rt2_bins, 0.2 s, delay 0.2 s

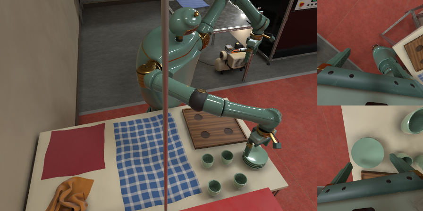R 678 -151 898, 1 1 -100, -38 -93 -1, 110. L 390 373 1031, 1 0 -100, 0 -100 0, 110. Base. Camera 734 -900 1774, -47 55 -69, 77 64 -2

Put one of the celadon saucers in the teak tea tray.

0 129 129 124 128 128 128 0 128 128 128 128 128 128 0 128 128 128
